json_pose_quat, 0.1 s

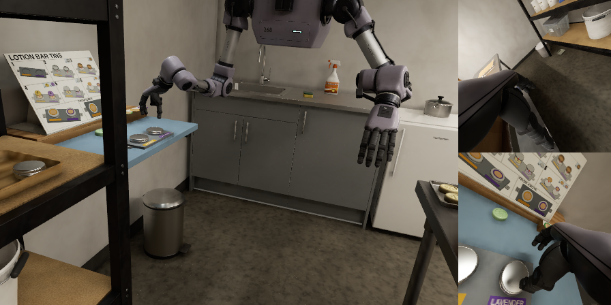R 364 -425 89, 0 0 -100, -12 -99 0, 71, tips 15 4 124, 24 90 125, 5 90 125, -11 40 66, -27 38 60. L 473 425 139, 0 0 -100, -100 0 0, 96, tips 15 12 123, 26 -105 124, 5 -106 125, -16 -106 122, -40 -102 103. Base. Camera 1428 492 424, -84 -43 -33, -48 88 7
{"right": {"position": [0.364, -0.425, 0.089], "rotation": [0.001, 0.998, -0.058, -0.001], "gripper": 0.071, "thumb": [0.015, 0.004, 0.124], "index": [0.024, 0.090, 0.125], "middle": [0.005, 0.090, 0.125], "ring": [-0.011, 0.040, 0.066], "little": [-0.027, 0.038, 0.060]}, "left": {"position": [0.473, 0.425, 0.139], "rotation": [0.000, 0.707, -0.707, 0.001], "gripper": 0.096, "thumb": [0.015, 0.012, 0.123], "index": [0.026, -0.105, 0.124], "middle": [0.005, -0.106, 0.125], "ring": [-0.016, -0.106, 0.122], "little": [-0.040, -0.102, 0.103]}, "base": [0.000, 0.000, 0.000]}

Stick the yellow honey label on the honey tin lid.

{"right": {"position": [0.359, -0.449, 0.093], "rotation": [0.001, 1.000, 0.020, -0.001], "thumb": [0.015, 0.004, 0.125]}, "left": {"position": [0.473, 0.425, 0.138]}}
